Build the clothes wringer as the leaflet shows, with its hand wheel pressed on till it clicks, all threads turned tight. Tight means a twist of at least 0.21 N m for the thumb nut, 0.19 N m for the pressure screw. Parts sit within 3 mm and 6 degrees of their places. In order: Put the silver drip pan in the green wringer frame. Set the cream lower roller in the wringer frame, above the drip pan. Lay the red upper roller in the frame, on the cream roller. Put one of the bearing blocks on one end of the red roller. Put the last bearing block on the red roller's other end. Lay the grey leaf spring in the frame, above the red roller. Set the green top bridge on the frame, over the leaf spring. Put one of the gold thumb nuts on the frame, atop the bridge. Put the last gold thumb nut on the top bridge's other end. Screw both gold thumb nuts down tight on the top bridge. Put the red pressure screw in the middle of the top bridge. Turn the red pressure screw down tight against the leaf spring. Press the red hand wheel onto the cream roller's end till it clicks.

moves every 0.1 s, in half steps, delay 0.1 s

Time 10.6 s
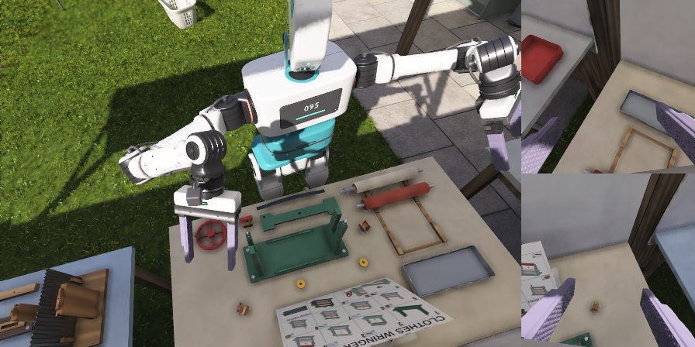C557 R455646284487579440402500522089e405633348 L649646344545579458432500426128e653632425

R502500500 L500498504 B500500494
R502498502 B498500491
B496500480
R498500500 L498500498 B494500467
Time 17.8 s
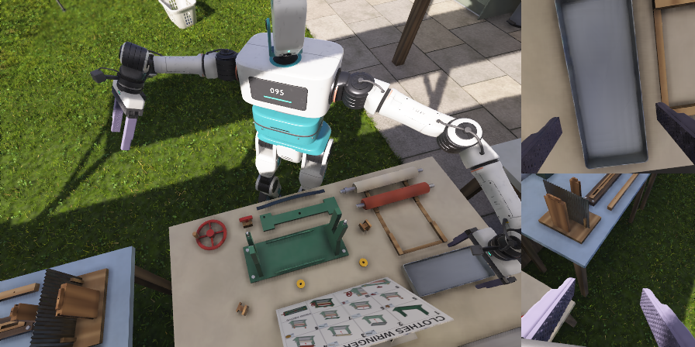C557 R374645382450579464442500582089e381633463 L652738298500600500477501597128e628649366

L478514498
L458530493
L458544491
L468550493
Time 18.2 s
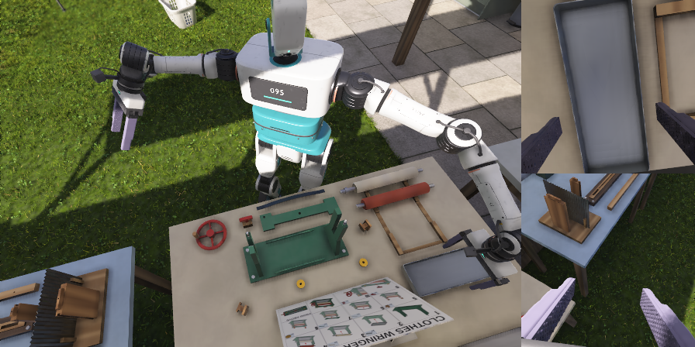C557 R374645382450579464442500582089e381633463 L647741297501600500477501597128e627650366

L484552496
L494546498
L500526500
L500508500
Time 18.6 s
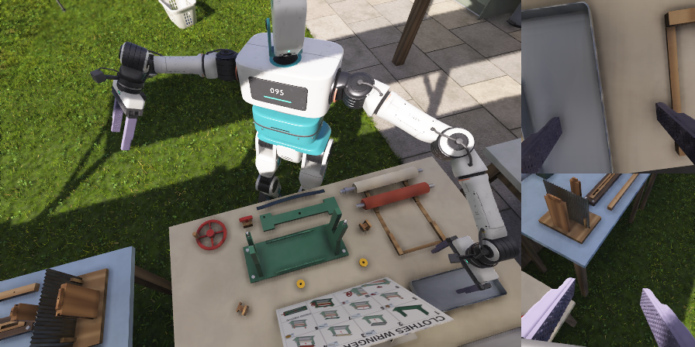C557 R374645382450579464442500582089e381633463 L643752296501600500477500597128e624654362

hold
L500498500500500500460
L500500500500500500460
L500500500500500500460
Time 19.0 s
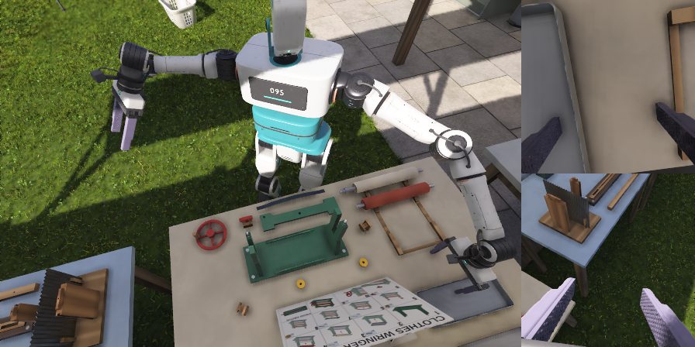C557 R374645382450579464442500582089e381633463 L643753296501600500477500597128e623655362

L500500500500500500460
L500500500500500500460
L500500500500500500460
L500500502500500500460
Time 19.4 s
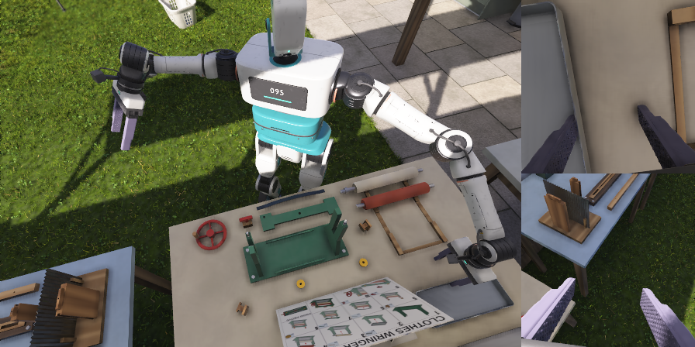C557 R374645382450579464442500582089e381633463 L643753296501600500477501597069e623655362

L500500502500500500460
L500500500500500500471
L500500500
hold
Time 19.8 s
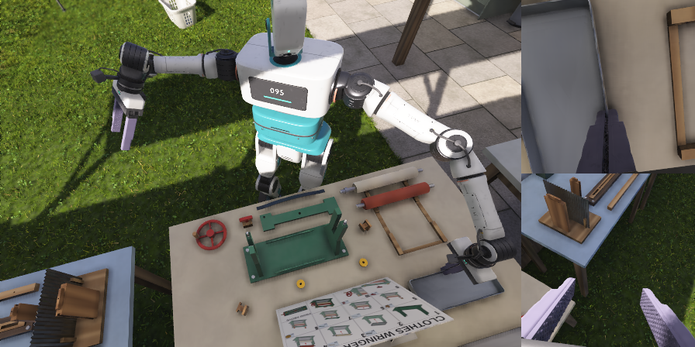C557 R374645382450579464442500582089e381633463 L643753296500600500477500597002e623655362

hold
L500474498
L498446498500500500526
L494420498
L490406500500500500540
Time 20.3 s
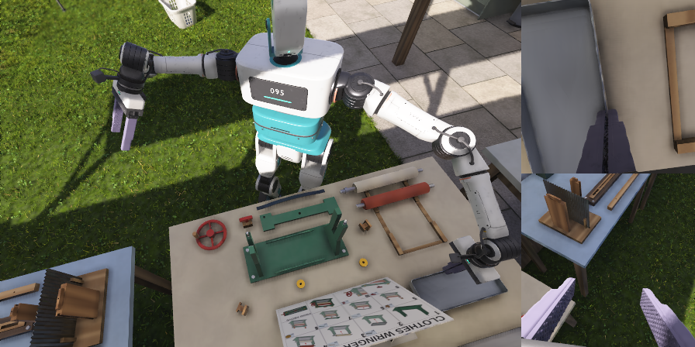C557 R374645382450579464442500582089e381633463 L642746296501600500477500597002e627650365

L484400498500500500540
L478400496500500502540
L476402496500500502540
L476402496500500500540
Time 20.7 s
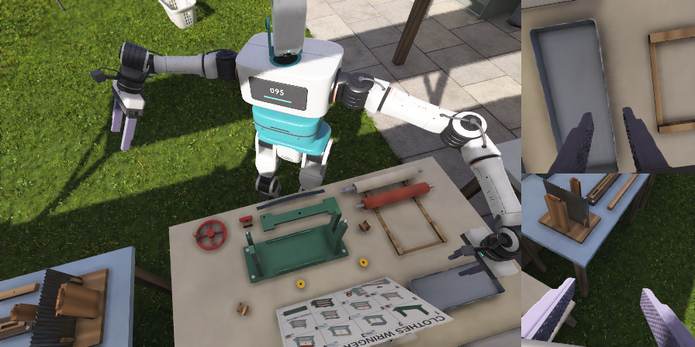C557 R374645382450579464442500582089e381633463 L639727295500600500477500597042e630646369

L474402495500500500540
L476402496502498500540
L476402496502498500540
L476402494502500500540
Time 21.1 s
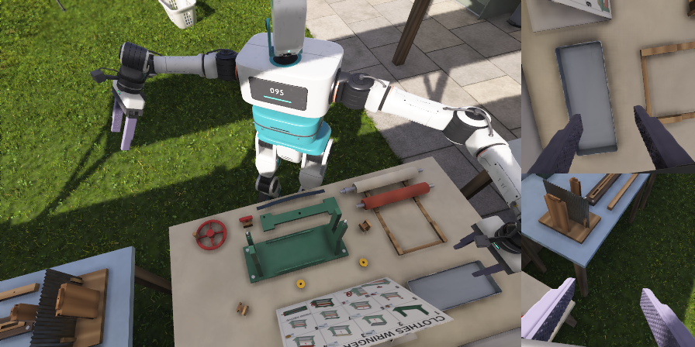C557 R374645382450579464442500582089e381633463 L634702294500600500476501597091e630642369

L474400493500500500529e480474478
L474402495
L476402496
L476412496502500500500
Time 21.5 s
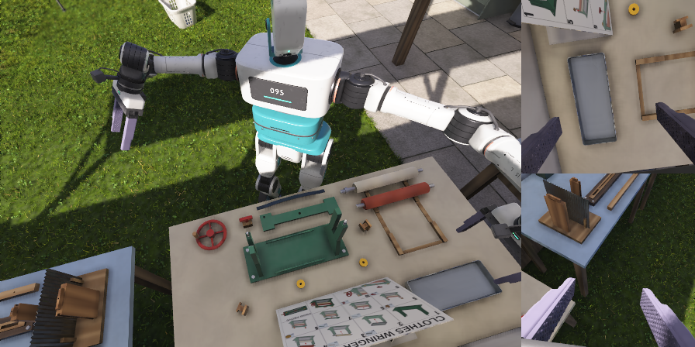C557 R374645382450579464442500582089e381633463 L628680293500600499476501597128e626636364

L480454496
L488498498
L496512498
hold
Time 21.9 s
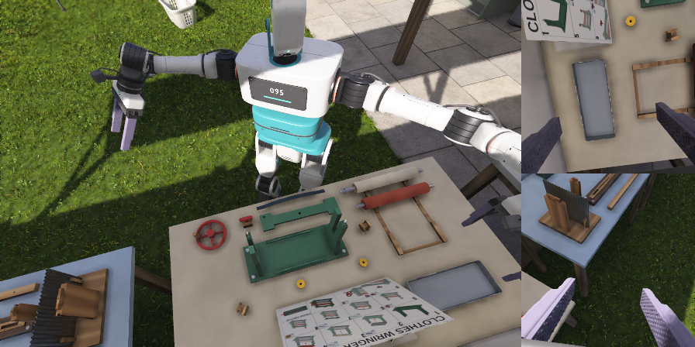C557 R374645382450579464442500582089e380633463 L625672292500600500476500597128e623634361

hold
hold
B499500496
B497500486
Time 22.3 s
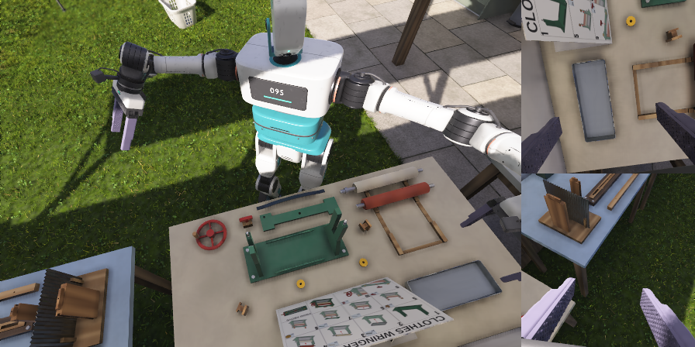C557 R374645383450579464443500582089e380633463 L624672292500600500476500597128e623634361

B493500470
R498500504 L496500500 B489500455
B487501443
L498498500 B485501435
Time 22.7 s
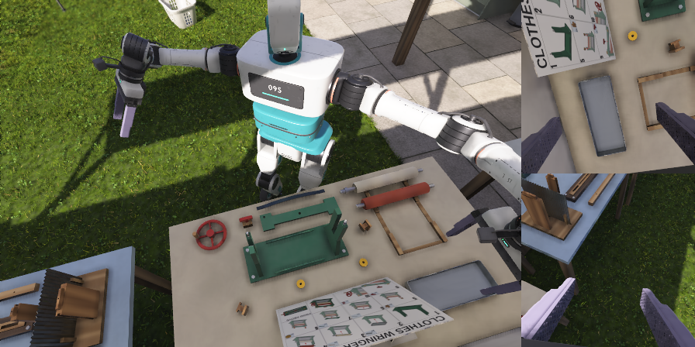C557 R369645405446579471454500589089e385633485 L605673284500600500489500599128e613634352

R500500500 B484501430
L498500500 B483501430
B484501434
B486501441
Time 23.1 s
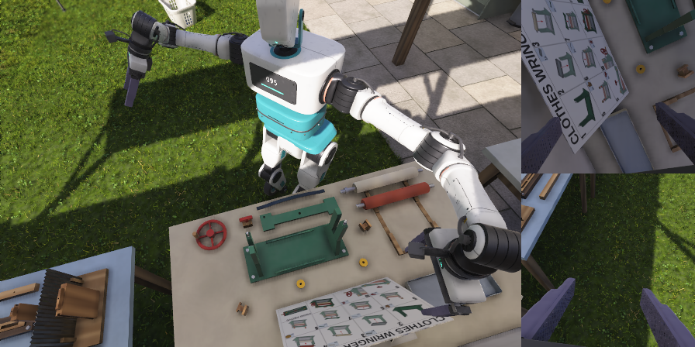C557 R366645444441579483473500596089e399633518 L571672275500600500510500600128e594634340

B489501451
L502500499 B492500465
L504500498 B496500481
R501500497 L504500498 B496500496
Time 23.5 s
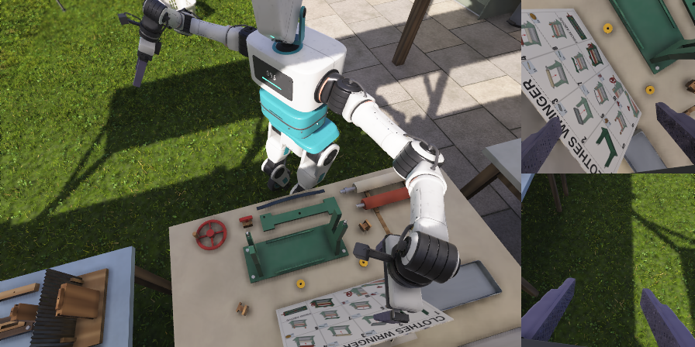C557 R368645464439579490484501599089e409633534 L553672274500600500521500598128e582634336

R500500496 L504502498 B487500508
B471500518
B457499525
R508494503 L509496505 B448498530
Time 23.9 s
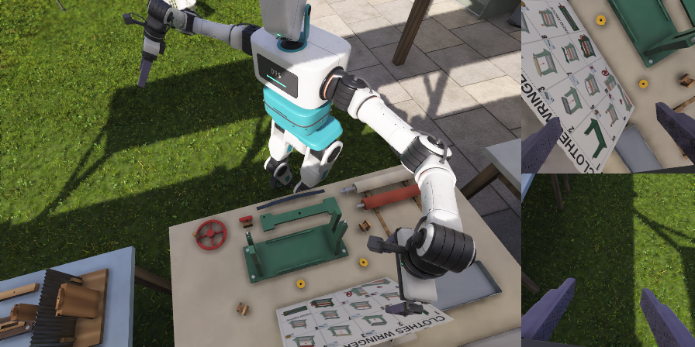C557 R374646463440579488480500598089e412633534 L566673279501600500518500598128e590634341

R502498499 B445498531
B448499529
B457499524
B470499517
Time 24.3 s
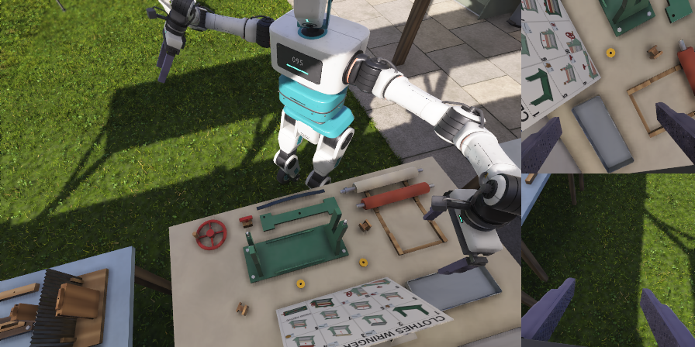C557 R392645465441579482472500596089e422633539 L601672300500600500509500600128e619635363

R496504499 L493502498 B487500509
L493502496 B505500508
B521500518
R496502493 L499504496 B535501532
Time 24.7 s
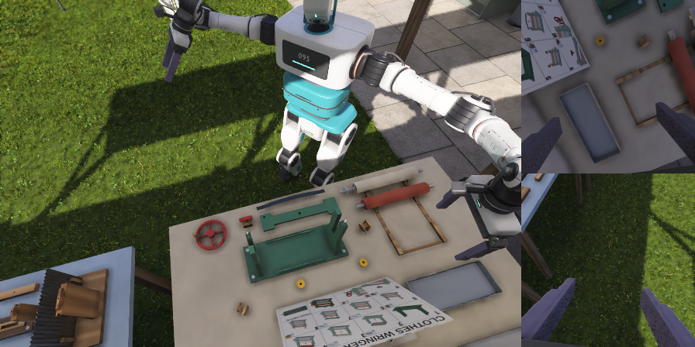C557 R395645460442579479467501594089e423633535 L610672304500600500504500600128e628635370

B547502545
R501500494 L503504497 B554503552
L502502498 B557503555
B554503553
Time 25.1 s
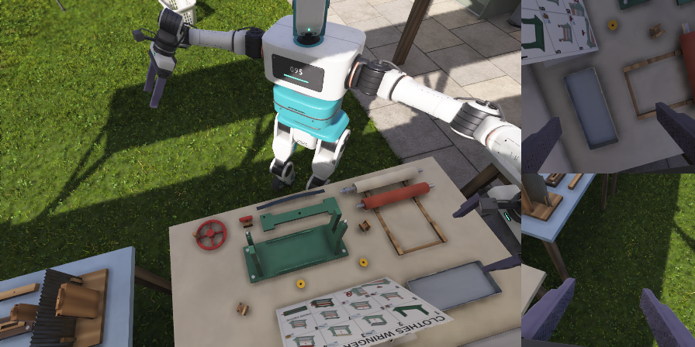C557 R387645424445579472455500589089e408633508 L622673297500600500491500600128e630635367

B547502547
B536501536
B522501522
R500498506 L498498502
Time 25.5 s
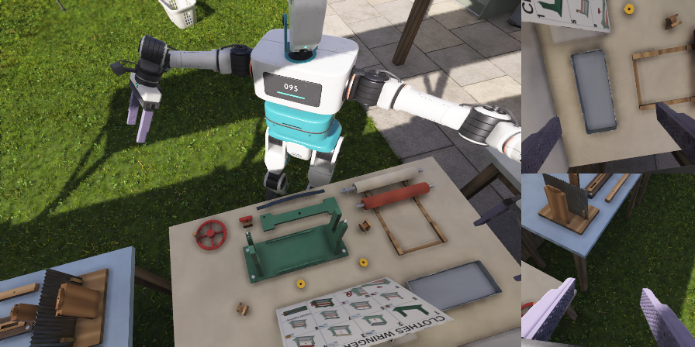C557 R385646386449579466444500583089e393633467 L634673292500600500478500597128e634635362

R500498508
hold
hold
hold
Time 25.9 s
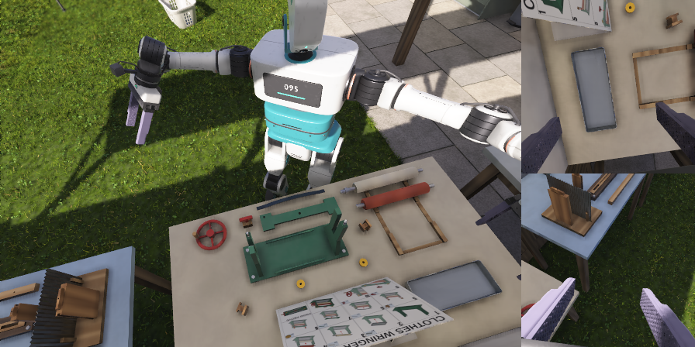C557 R385645387449579465444500583089e393633468 L634673293500600500478500598128e634635362

hold
hold
hold
hold
R500502500 L500502500
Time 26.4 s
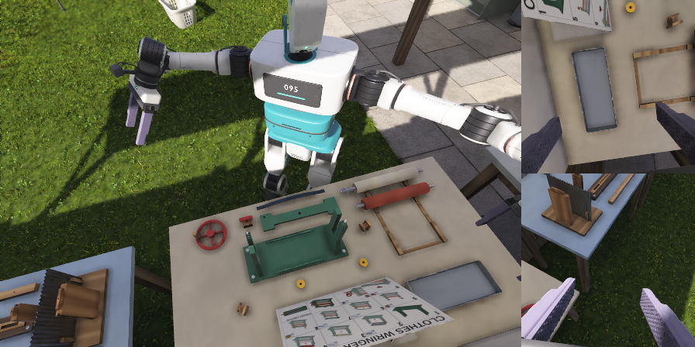C557 R385646387449579465444500583089e393633468 L634673293500600500478500598128e634635362

R500510500e500510500 L500510500e500510500
R500524500e500524500 L500524500e500524500
R500538500e500538500 L500538500e500538500
R500548500e500546502 L500550500e502546502
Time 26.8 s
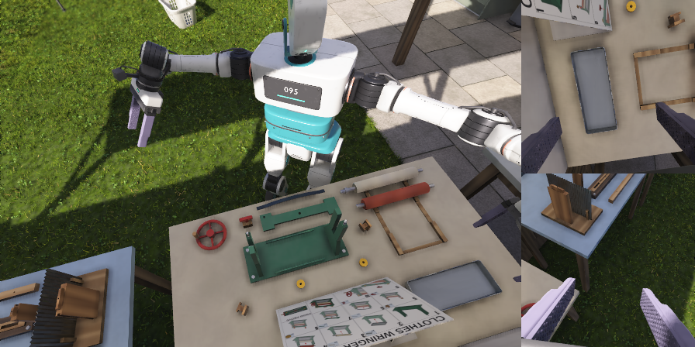C557 R385651387449579465444500583089e393638468 L634678293500600500478500598128e634639362

R500554500e500548504 L500554500e504548502
R500546500e500542502 L500544500e502540502
R500538500e500538500 L500538500e500538500
R500536500e500538500 L502536500e500540500
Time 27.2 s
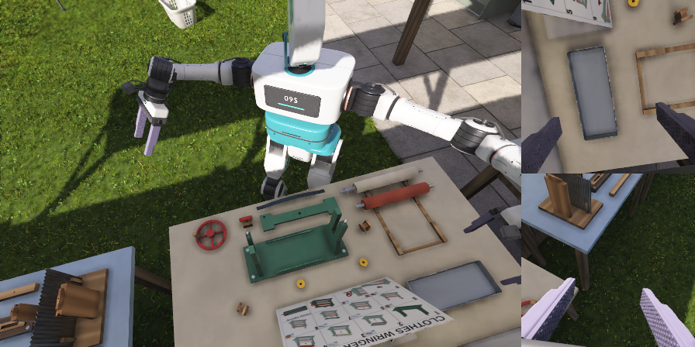C557 R385661387449579465444500583089e393648468 L634688293500600500478500598128e635649362

R500536500e500536500 L500536500e500536500
R500536500e500536500 L500536500e500534500
R500536500e500536500 L500536500e500536500
R500534500e500536500 L500534500e500536500
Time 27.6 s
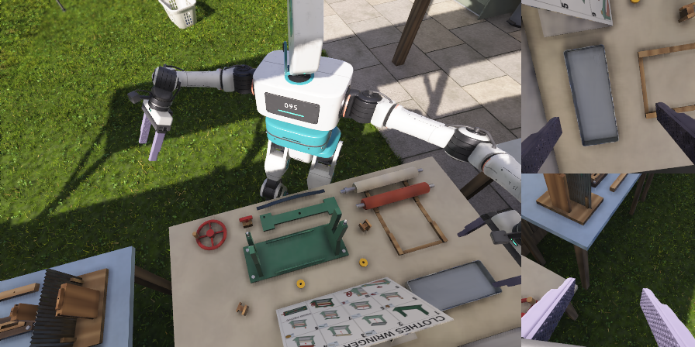C557 R385669387449579465444500583089e393656468 L634696293500600500478500598128e635657362

R500532500e500534500 L500532500e500534500
R500526500e500530498 L500526500e498530498
R500514500e502522494 L500514500e496522496
hold
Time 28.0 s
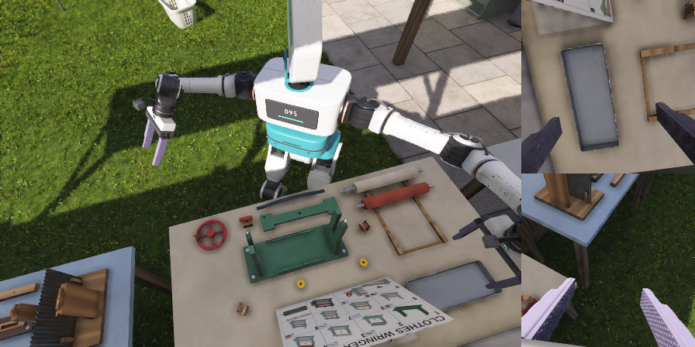C557 R385674387449579465444500583089e393661468 L634701293500600500478500598128e635662362

hold
hold
hold
L504530490
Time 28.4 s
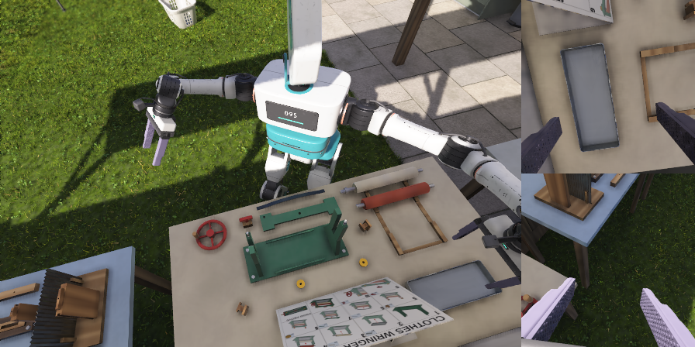C557 R385674387449579465444500583089e393662467 L634701293500600500478500597128e634663362

L510560478
L516584470
L516596464
L516602464
